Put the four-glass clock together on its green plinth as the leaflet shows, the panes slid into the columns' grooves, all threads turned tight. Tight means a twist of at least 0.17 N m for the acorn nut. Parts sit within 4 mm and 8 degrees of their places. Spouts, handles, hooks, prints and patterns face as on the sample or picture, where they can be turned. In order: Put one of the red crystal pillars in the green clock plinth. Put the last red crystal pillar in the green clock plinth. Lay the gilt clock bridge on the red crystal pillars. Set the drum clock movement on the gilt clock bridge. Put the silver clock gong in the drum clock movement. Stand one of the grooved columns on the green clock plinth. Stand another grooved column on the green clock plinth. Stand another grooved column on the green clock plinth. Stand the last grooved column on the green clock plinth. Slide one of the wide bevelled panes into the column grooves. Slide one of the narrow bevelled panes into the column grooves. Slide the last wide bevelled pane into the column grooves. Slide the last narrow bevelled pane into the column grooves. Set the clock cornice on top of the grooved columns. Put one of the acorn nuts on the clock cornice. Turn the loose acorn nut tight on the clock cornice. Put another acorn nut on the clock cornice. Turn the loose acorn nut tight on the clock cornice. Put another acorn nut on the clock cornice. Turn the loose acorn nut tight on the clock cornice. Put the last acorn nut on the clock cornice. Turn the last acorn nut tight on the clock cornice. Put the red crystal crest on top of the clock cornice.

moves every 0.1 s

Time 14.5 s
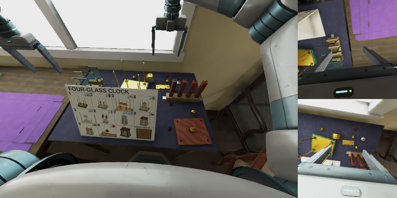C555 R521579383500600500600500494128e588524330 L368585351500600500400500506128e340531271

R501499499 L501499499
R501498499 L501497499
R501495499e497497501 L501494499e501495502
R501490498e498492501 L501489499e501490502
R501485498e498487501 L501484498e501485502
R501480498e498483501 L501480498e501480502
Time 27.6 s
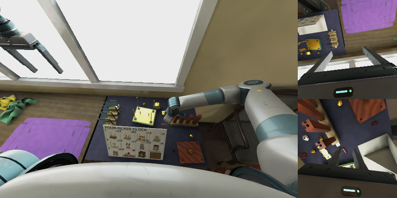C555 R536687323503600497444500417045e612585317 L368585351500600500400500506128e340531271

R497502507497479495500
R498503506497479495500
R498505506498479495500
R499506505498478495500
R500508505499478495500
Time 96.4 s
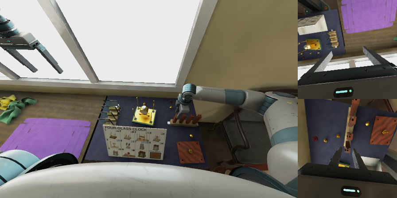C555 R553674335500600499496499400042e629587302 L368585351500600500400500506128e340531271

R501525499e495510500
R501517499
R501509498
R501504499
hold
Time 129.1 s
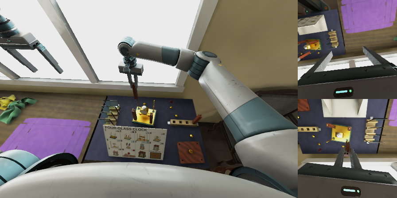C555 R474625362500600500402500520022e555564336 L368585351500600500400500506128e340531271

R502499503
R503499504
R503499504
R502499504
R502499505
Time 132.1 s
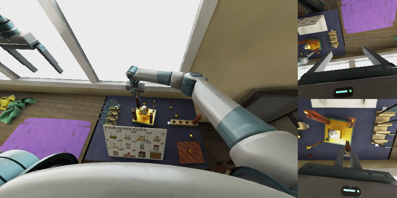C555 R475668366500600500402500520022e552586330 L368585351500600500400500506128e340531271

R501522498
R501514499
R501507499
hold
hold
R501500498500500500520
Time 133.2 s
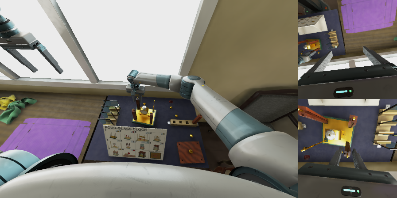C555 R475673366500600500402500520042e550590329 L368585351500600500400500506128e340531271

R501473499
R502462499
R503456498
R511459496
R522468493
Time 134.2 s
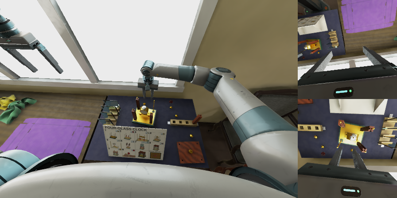C555 R500653359500600501401500517042e577580331 L368585351500600500400500506128e340531271

R563503480499497500500
R563502481
R563502481500498499500
R564502481499498499500
R563502481499497500500
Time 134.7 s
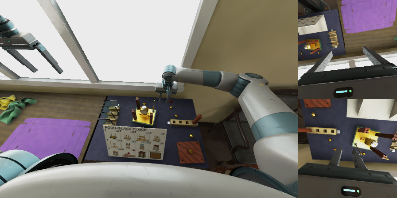C555 R528655351500600501401500513042e605580322 L368585351500600500400500506128e340531271

R563502481e554493470
R563502481500498500500e552491468
R564502481500498499500
R563502481500497499500
R563502481499497500500
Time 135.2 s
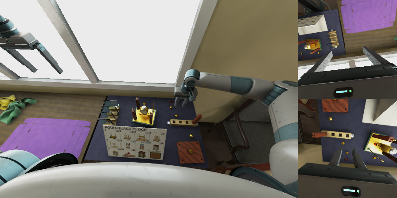C555 R556656344500600501400500509042e629577307 L368585351500600500400500506128e340531271

R563502481
R564502481499498500500
R563503481500498499500e538487455
R562504481500498499500e534487455
R558507482500498500500e529488457
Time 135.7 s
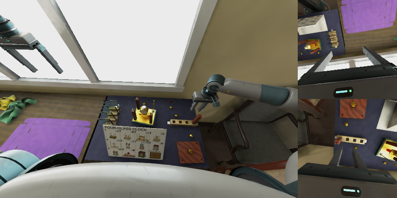C555 R583657336500600500400500506042e647572287 L367585351500600500400500506128e340531271

R548513485500498500500
R536519489
R520521494
R509518497
R502512499
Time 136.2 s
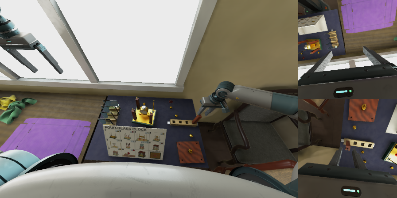C555 R595666333500600500400500505042e653572276 L367585351500600500400500506128e339531272

hold
hold
hold
hold
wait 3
R499499499
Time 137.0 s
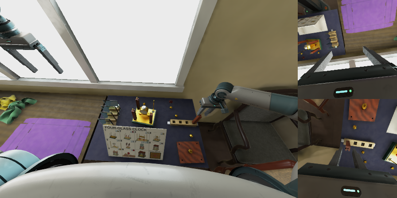C555 R595666333500600500400500505042e653573276 L367585351500600500400500506128e340531272

hold
hold
hold
R500511499
R499523499
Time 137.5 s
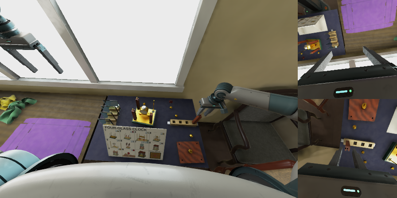C555 R595668333500600500400500505042e653573277 L367585351500600500400500506128e340531272

R499531499
R500530499
R500524499
R500517499
R501509499
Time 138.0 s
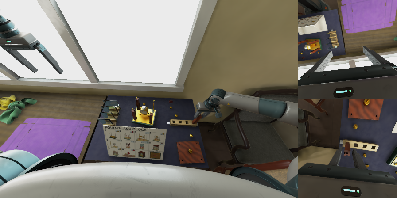C555 R594680333500600500400500505042e651579278 L367585351500600500400500506128e340531271

hold
hold
hold
R500499499500500500460
R500499499500500500460
R500499499500500500467
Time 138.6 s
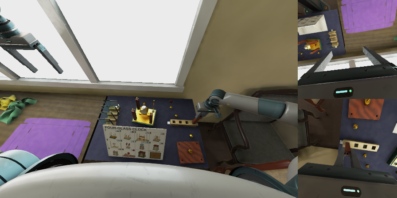C555 R595680333500600500400500505021e650579278 L367585351500600500400500506128e340531271

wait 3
R500492499
R500484499
R500472499500499500500e504487500
R498465500500497500500e505482501
R489463503500489500500
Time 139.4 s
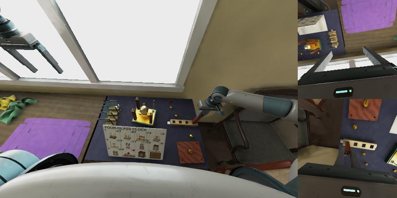C555 R594672333500600500400500503021e652575277 L367585351500600500400500506128e340531271

R479466507500479500500
R467467511500467500500
R459467515500459500500
R454466516499454500500
R453465516499453500500e474488542
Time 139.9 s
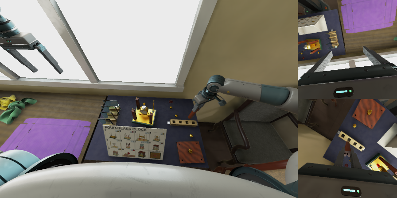C555 R580657338500600500411500455021e646571289 L367585351500600500400500506128e340531272

R453464516500453500500e472484542
R453464515500453501500e470482541
R453465515500452501500
R453465516500452500500
R453465516500452500500
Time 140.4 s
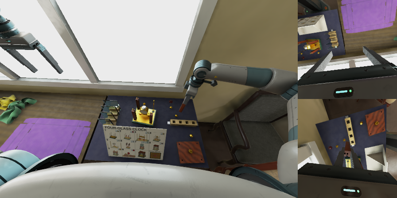C555 R558642346500600500465500406021e633563306 L367585351500600500400500506128e340531271

R453465516500453500500
R453465516500453501500
R454465516500453501500
R454465516501453501500
R454465515501452500500e457478527 Le501499502
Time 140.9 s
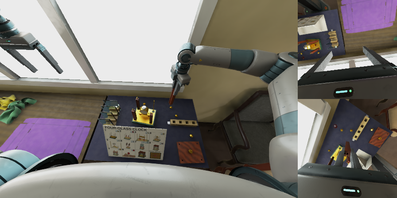C555 R537626353500600500537500407021e616555321 L368585351500600500400500506128e340531271

R454469515501452500500e455480526
R454476516500453500500e454484523
R454488516500453500500
R456500515500455500500
R464511512501462501500
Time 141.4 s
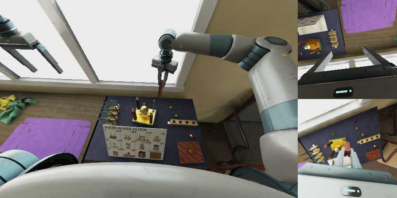C555 R516617361501600499589499455021e596549331 L368585351500600500400500506128e340531271

R474519508501472501500
R486520504501484501500
R495517501
hold
R501504498
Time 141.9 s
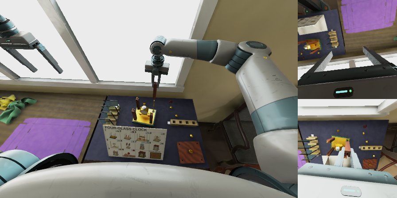C555 R509625363500600500598500480021e589554333 L368585351500600500400500506128e340531271

R501500498500500500500
hold
R501499499
hold
hold
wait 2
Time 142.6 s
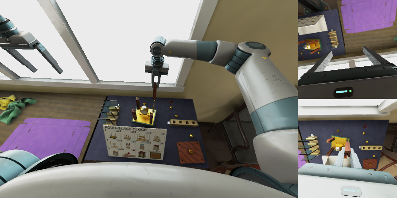C555 R509626363500600500598500480021e589554333 L368585351500600500400500506128e340531271

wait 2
R501499497
R501499495
R500499493
R500499493
R500499493
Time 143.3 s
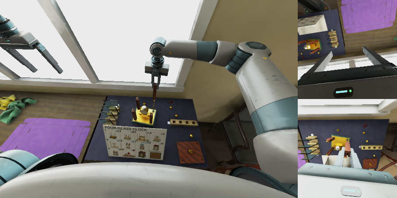C555 R509626362500600500598500480021e589554333 L368585351500600500400500506128e340531271

R501499493
R500499493
R500499493
R500500495
R501501497
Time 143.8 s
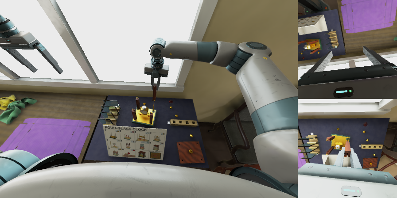C555 R508626359500600500598500480021e590554333 L368585351500600500400500506128e340531271

R501503498
R501504499
R501504499
R501504499
R501505498
